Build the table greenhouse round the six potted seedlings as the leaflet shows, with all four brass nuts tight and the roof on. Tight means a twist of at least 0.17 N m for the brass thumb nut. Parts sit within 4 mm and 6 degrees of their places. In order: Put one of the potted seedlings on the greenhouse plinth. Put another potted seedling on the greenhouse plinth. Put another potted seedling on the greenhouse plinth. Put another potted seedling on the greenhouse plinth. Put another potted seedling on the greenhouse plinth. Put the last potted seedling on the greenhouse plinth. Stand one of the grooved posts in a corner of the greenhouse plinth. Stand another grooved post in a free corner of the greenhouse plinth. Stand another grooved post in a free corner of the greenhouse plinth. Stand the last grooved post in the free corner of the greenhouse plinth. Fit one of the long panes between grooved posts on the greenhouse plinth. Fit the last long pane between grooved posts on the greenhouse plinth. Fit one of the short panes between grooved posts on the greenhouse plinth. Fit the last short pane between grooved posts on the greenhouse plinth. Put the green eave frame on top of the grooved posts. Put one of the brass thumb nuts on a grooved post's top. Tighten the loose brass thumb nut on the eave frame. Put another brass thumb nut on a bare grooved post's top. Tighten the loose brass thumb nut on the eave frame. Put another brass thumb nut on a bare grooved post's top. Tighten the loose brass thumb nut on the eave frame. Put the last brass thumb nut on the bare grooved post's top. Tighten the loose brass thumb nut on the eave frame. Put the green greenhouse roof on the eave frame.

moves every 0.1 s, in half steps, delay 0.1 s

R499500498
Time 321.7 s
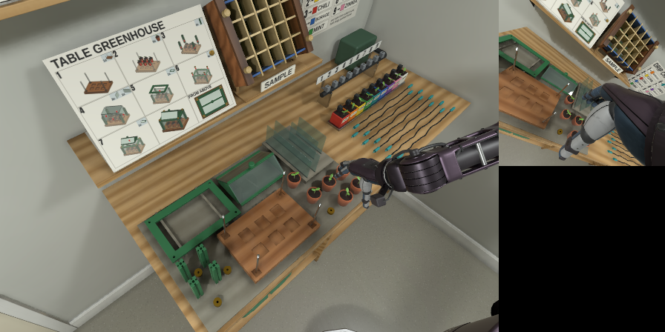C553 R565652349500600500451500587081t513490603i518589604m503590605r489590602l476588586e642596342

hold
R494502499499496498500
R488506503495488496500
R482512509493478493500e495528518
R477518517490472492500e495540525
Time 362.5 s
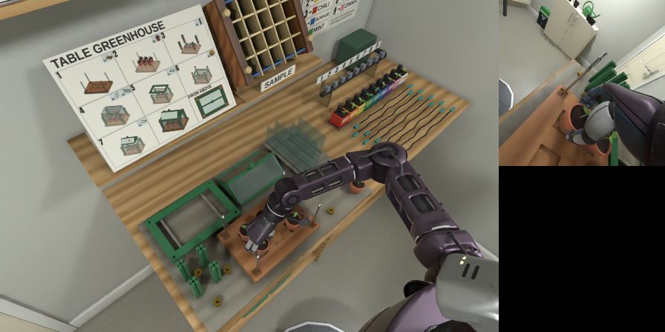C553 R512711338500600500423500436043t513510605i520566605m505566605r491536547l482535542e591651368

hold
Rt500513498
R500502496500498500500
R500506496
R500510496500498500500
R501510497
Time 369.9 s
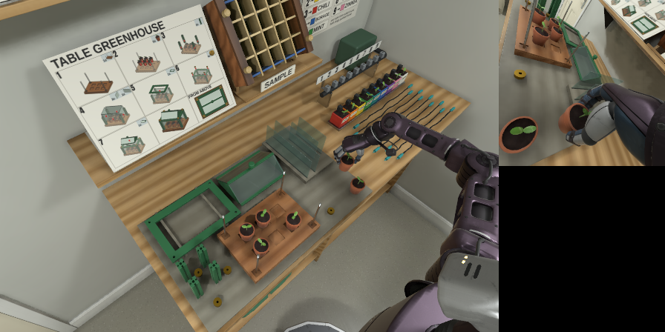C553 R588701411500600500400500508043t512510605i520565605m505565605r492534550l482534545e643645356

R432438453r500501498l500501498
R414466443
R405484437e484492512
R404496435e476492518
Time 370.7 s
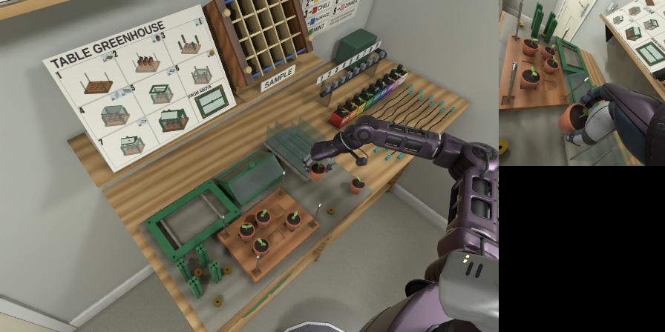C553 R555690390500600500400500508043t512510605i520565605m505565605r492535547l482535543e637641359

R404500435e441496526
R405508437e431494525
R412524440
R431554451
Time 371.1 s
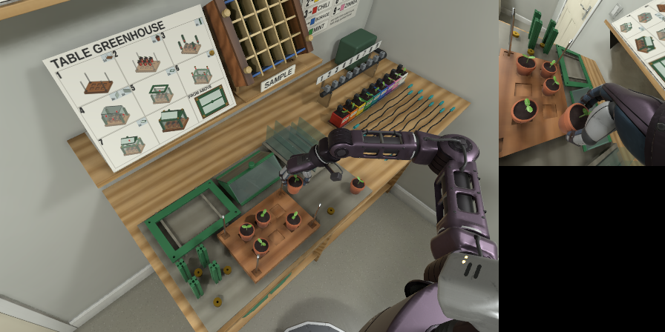C553 R536691378500600500400500508043t512510605i520565605m505565605r492535547l482535543e625640365

R451578465
R475582480
R492572491
R500548496
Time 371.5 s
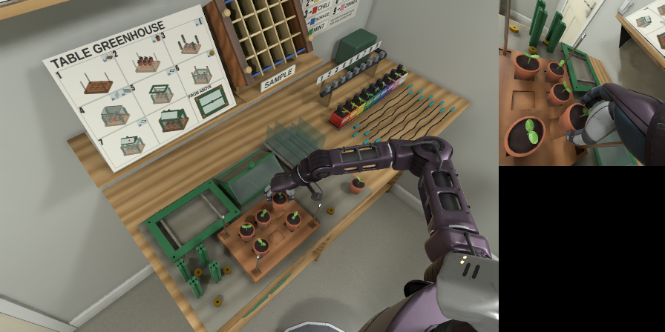C553 R527706372500600500400500508043t512510605i520565605m505565605r492535547l482535543e615645367

R501526497
R499510498
hold
hold
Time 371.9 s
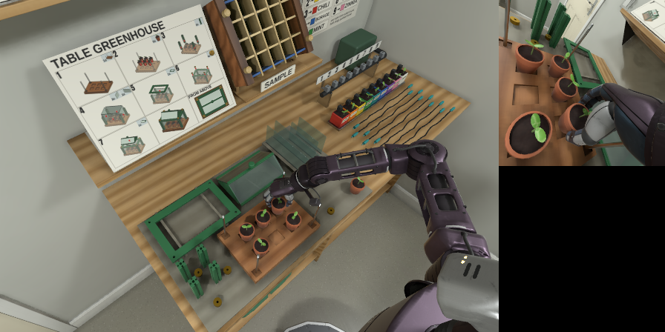C553 R527711372500600500400500508043t512510605i520565605m505565605r492535547l482535543e614648367

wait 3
R501500497
R502504499
R501508502
R500510500
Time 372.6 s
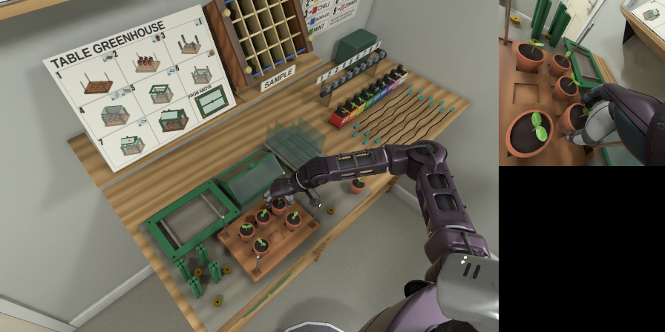C553 R527712372500600500400500508043t512510605i520565605m505565605r492535547l482535543e614648367

R499510498
R501510497
R501506497
hold
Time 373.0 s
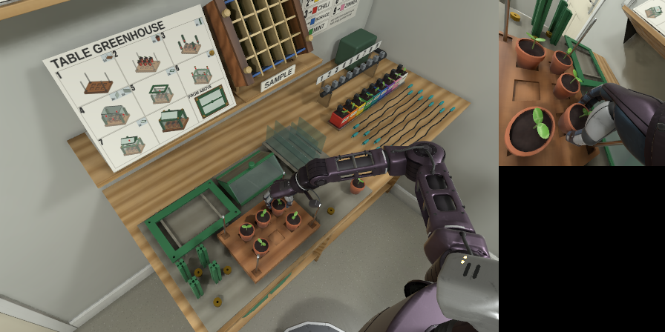C553 R527714373500600500400500508043t512510605i520565605m505565605r492535547l482535543e613649367

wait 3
R501502497
hold
R501502497499502498500
R501498497500500500500
hold
hold
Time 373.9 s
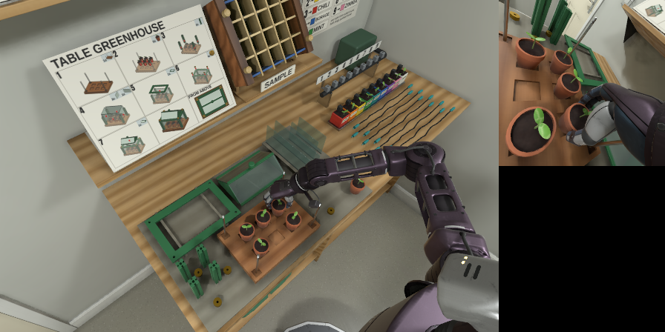C553 R527714373500600500400500508043t512510605i520565605m505565605r492535547l482535543e613649367

hold
R499500498
hold
Rt500507499i500496499m500497499
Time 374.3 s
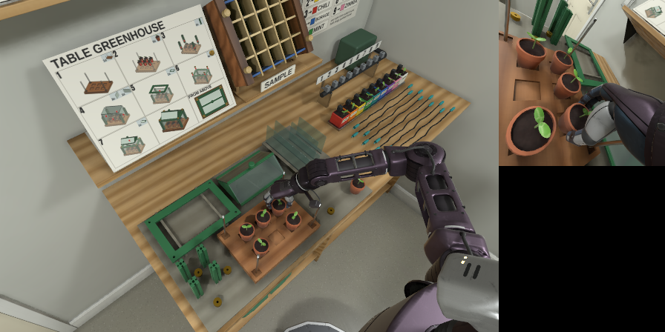C553 R527714373500600500400500508043t512510605i520565605m505565605r492535547l482535543e614649367

R501498497499502498500t500501500i500499500m500499500
R501496497t500498500i500502500m500502500
Rt500496500i500504500m500504500
Rt500496500i500505500m500505500
Ri500505500m500505500
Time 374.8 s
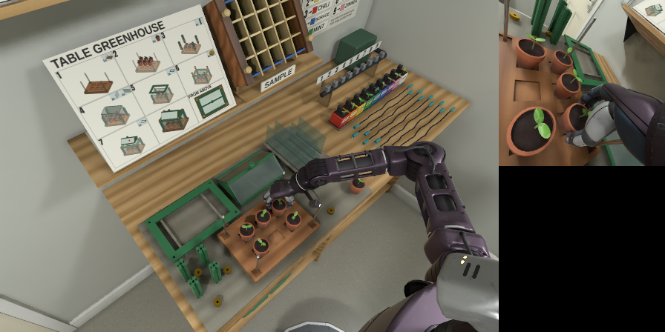C553 R527714373500600499400500509047t512507605i520568605m505567605r492535547l482535543e614649367

Rt501500500r500498502l500500501
R499496498t501497500i500505500m500506500r500499505l501498505
R499478498t501495500i500507500m500508500r500499504l500499503
R499452498r500500503l501498503
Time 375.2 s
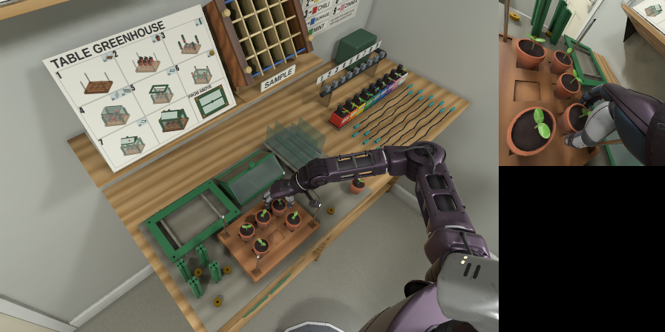C553 R527713373500600499400500509055t512505605i520573605m505573605r492534549l482534544e614649367

R501424497r500501503l500500503
R503404498
R534416509502502499500r500500503
R569442522502506499500l500500501
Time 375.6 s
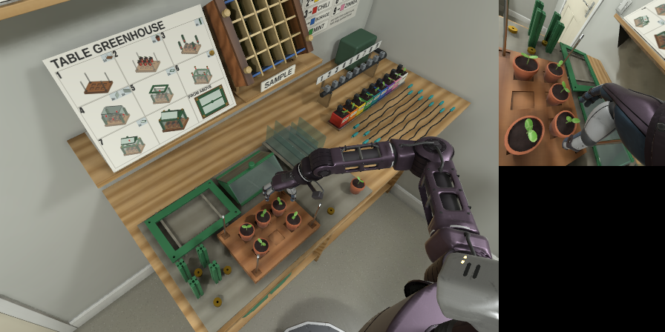C553 R528700373500600500400500509066t513500605i520579605m505579605r492535553l482533548e616644367

R593466531500510500500
R601482532500510500500
R603490534500510500500l501500501
R603494534499510498500
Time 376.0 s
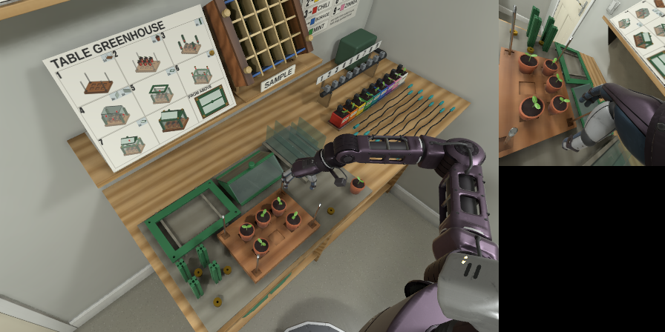C553 R544692378500600500401500514067t513500605i520579605m505579605r492534555l482533549e632641362

R601496532499512498500
R603500534499512498500
R603502534502510499500
R603504534502510499500
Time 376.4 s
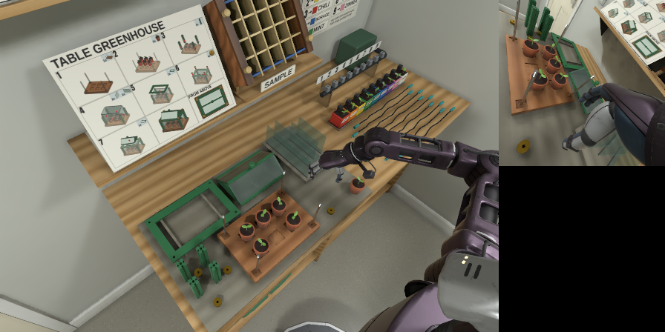C553 R565691385500600500402500522067t513500605i520579605m505579605r492534555l483533550e647642353

R600510534500510500500
R600518534499512498500
R594532532499510498500
R586546531501510497500
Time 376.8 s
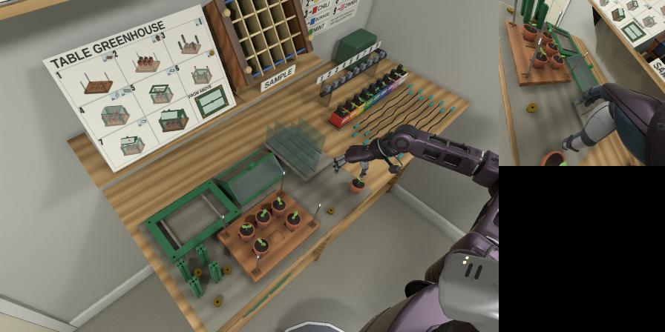C553 R586693392500600500404500529067t513500605i520579605m505579605r492534555l483533550e657642343

R562556522
R535556511502504499500
R514544503e498510501
R503528501
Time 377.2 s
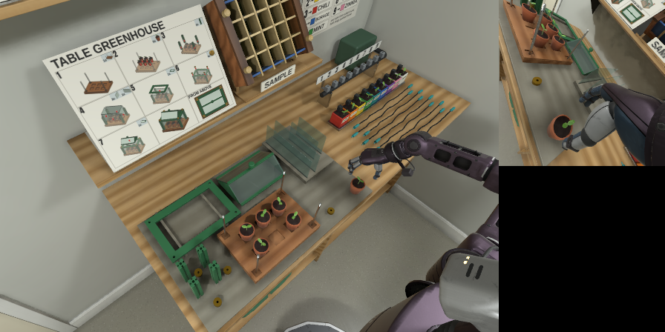C553 R599703397501600500406501533067t513500605i520579605m505579605r492534555l483533550e660642340

R497512499
hold
hold
hold
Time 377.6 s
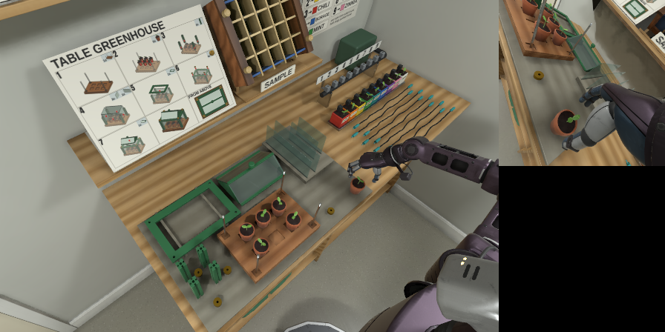C553 R600707397501600500406501534067t513500605i520579605m505579605r492534555l483533550e660643340

hold
hold
R497498499
hold
R497498499
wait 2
R496516498498500501500t500505500i500495500m500495500
R495534496
R496546498i500495500m500495500
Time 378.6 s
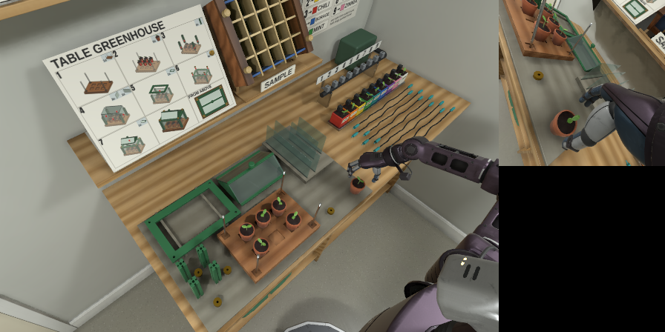C553 R599708397500600500406500534065t513501605i520578605m505579605r492534555l483533550e659644341

R496544498t500504500i500495500m500495500
R499536498t500504500i500495500m500495500
R499526498t500504500i500495500m500495500
Rt500504500i500495500m500495500
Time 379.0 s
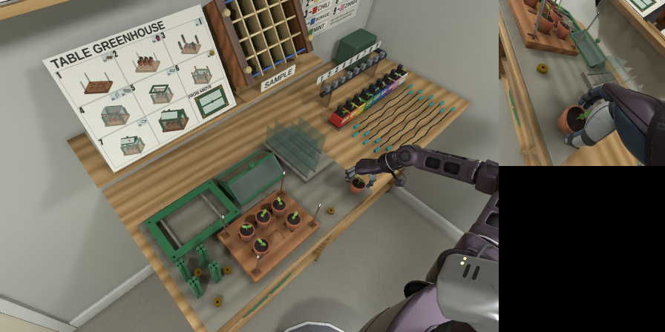C553 R599717397500600499406500534052t513506605i520571605m505572605r492534555l483533550e657645343

R499504498t500504500i500495500m500495500
Rt500504500i500495500m500495500
Rt499500500i500499500m500499500
Rt500505500i499498500m500498500
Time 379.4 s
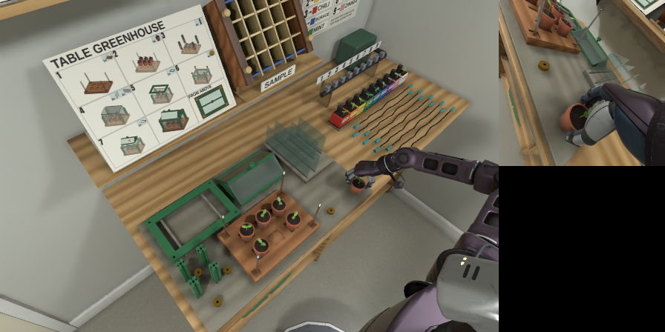C553 R599718397500600500406500534045t513509605i520566605m505567606r492534555l483533550e657645344

Rt501510499i499496499m500496499r500500498l500500498
Rt501513498i499494499m500494498
Rr500500497
Rt501513498i499493499m500493498l500500498
Rr500500498
Rr500500498l501500498
Rt500513499r500500498l501500498
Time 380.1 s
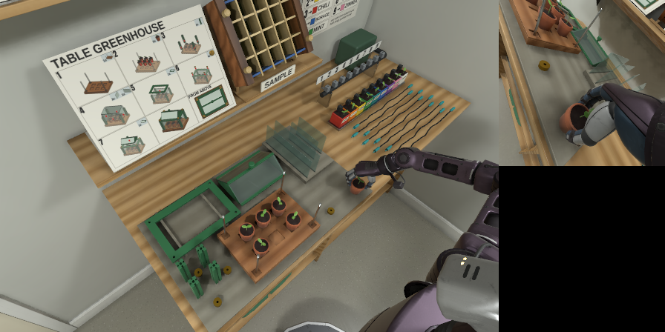C553 R599719397500600500406500534043t513511604i520566605m505566605r492534551l482533547e657645344

hold
Rr500500498l500500498
R497496499
R497484499
R497466499r499501499l500501499
R499438498
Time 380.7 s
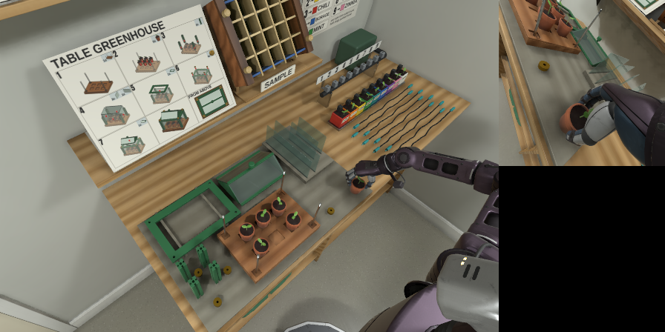C553 R599718397500600500406501534043t513510604i520566605m505566605r492534549l482533544e657645343

R498416497
R498396497
R492388495m500494499r500501499l500501499
R476390485
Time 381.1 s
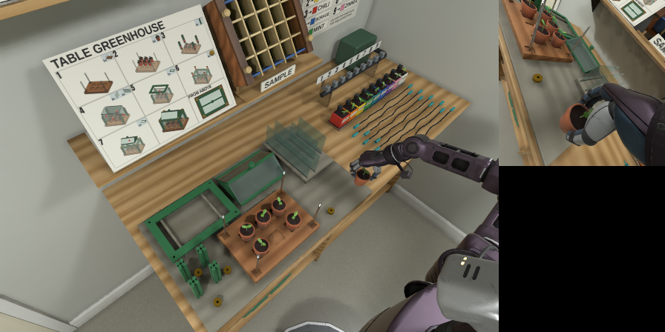C553 R599702397500600500406500534043t513510604i520566605m505566605r491535548l482534544e660643340

R455400470
R433420455
R417440444
R406458439
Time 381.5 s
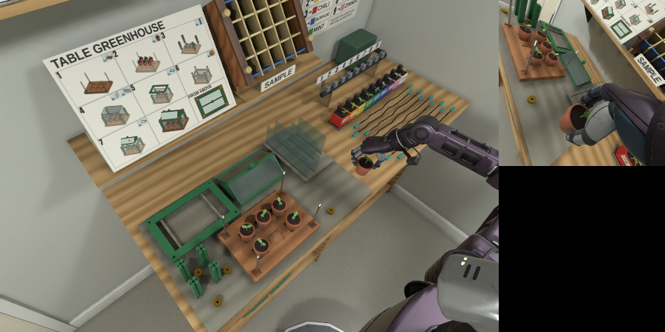C553 R592683392501600500406501534043t512510604i520566605m505566605r491535547l482535543e661641339

R401472435499500503500
R400484433
R399490431
R400496433
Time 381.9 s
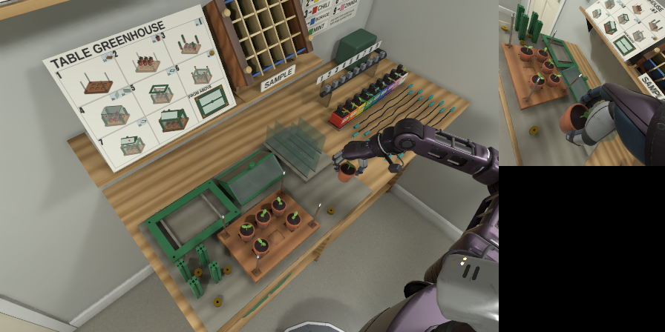C553 R572676379500600500406500534043t512510604i520566605m505566605r491535547l482535543e655641346

R399500434
R399508431
R402516432
R403528434e405494549
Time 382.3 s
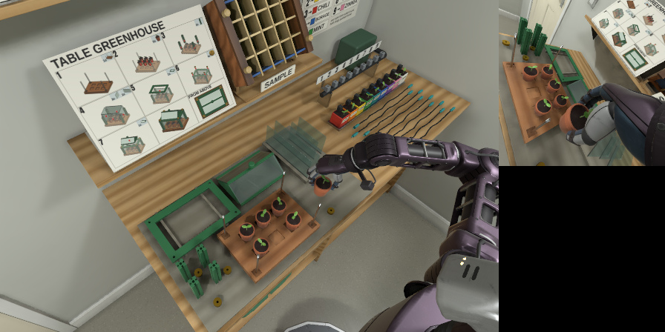C553 R552676367500600500406500534043t512510604i520566605m505566605r491535547l482535543e641643357

R407540436e403494541
R416556442500500500500
R427574449
R444592460
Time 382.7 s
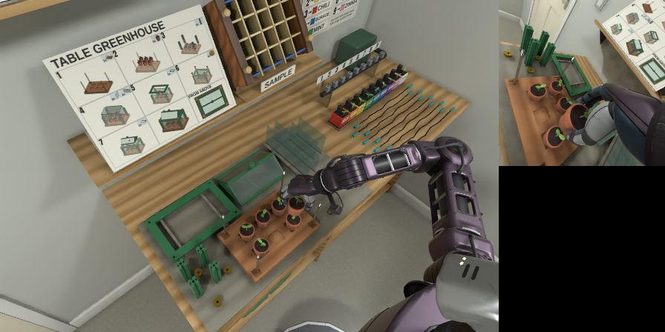C553 R534684355500600500406500534043t512510604i520566605m505566605r491535547l482535543e621643366

R460602471
R479594482
R492578491
R500552496
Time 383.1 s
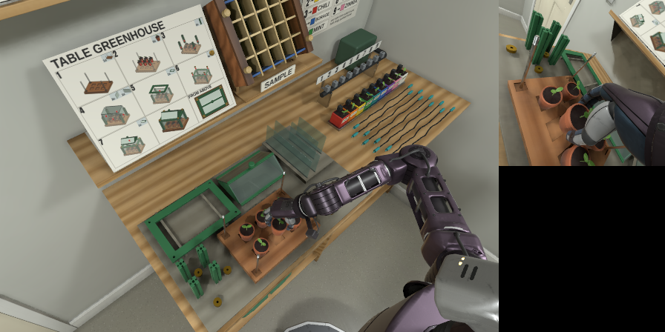C553 R525701349500600499406500534043t512510604i520566605m505566605r491535547l482535543e609654367

R502530499
hold
R500502500
hold
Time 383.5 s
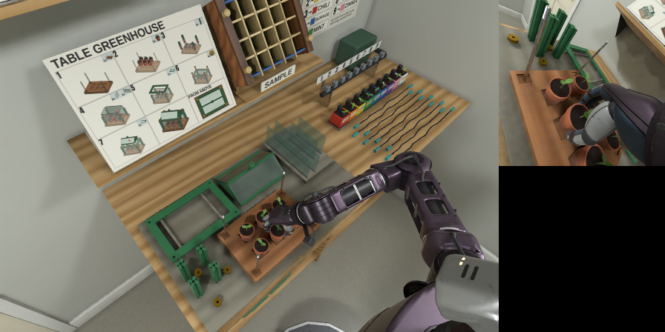C553 R525711348500600499406500534043t512510604i520566605m505566605r491535547l482535543e609659367

hold
hold
hold
R501500497
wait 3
R501500497
R501504497
R501510497
R501512497502500499500
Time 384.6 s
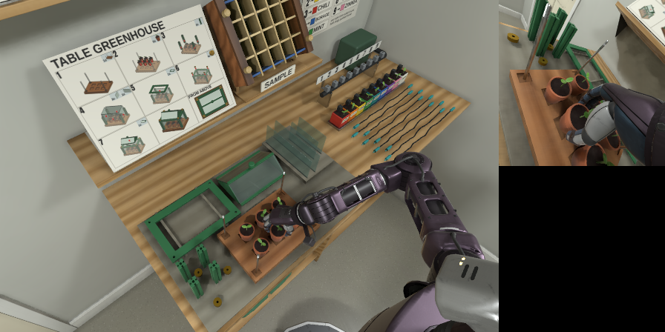C553 R525711348500600500406500534043t512510604i520566605m505566605r491535547l482535543e609659366

R501510497
R501510497
R499508498e500500500
R499506498e501496502
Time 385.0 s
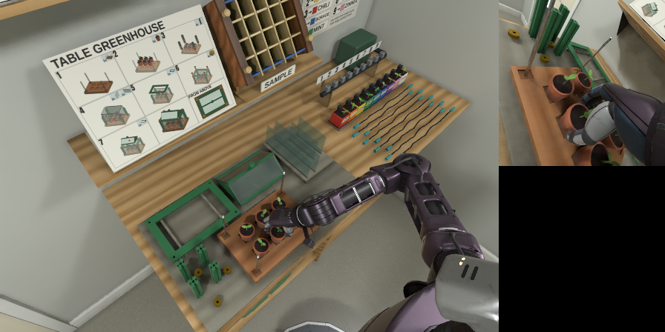C553 R525713348500600500406500534043t512510604i520566605m505566605r491535547l482535543e609660366

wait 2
R501498497t501510499i500495500m500495499r500501500
Rt501503500i500498500m500498500r500501500
R499498498t500499500i500501500m500501500r500499500
R499498498t500497500i500503500m500503500r500499500
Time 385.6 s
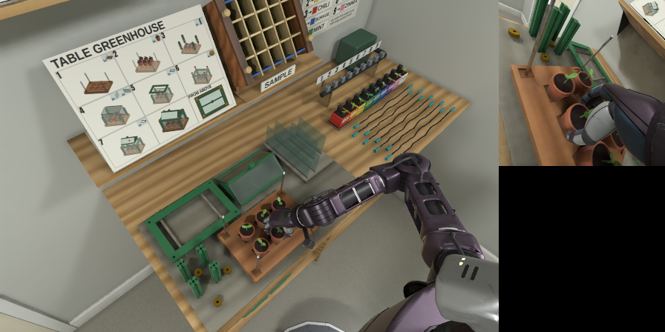C553 R525714348500600500406500534044t513510605i520566605m504566605r492536547l482535543e609660366

Rt500495500i500505500m500505500
Rt500496500
Rt500498500
hold
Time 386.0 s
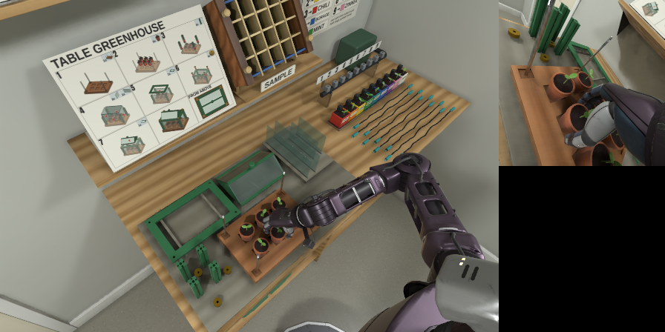C553 R525714348500600500406500534053t513505605i520571605m505571605r492535547l482535543e609659366

hold
R499484498
R501466497
R501448497m500501500
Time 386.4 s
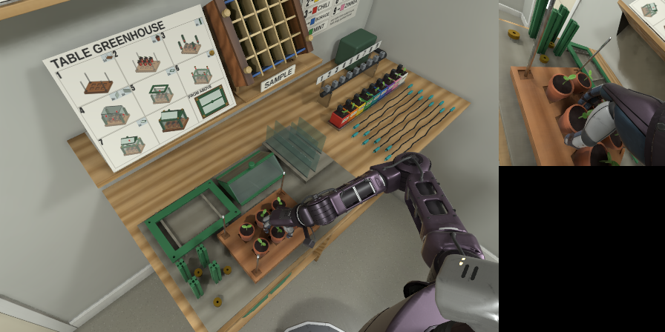C553 R525712348500600500406500534053t513505605i520571605m505571605r492535547l482535543e609659366

R499440498r500498502l500499501
R499444498t500501500i500501500r500499505l500498505
R498454497m501500500l500499503
R500472496r500500503l500499502
